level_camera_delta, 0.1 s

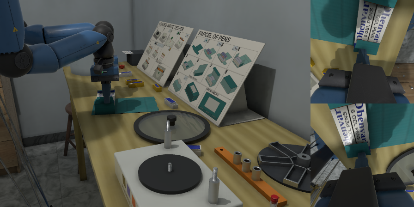R -178 354 971, 0 100 -1, 99 0 13, 0. L -197 353 1123, 0 100 1, -99 1 -13, 0. Base. Camera 413, 0 36 93, 100 1 0

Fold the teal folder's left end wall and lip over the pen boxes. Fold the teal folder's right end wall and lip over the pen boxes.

R499504503500500500500 L500505497500500500501 B500500500
